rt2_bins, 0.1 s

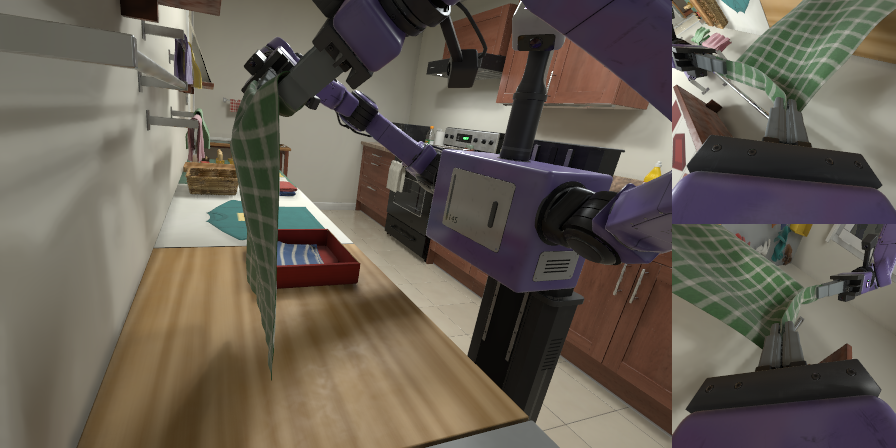R 618 42 410, 24 91 -34, -57 41 71, 6. L 612 256 415, 42 -72 -55, 44 69 -57, 5. Base. Camera 690 623 393, -33 -90 -30, -94 31 11

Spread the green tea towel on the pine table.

0 138 129 124 126 130 127 241 138 129 124 129 130 129 255 128 128 128
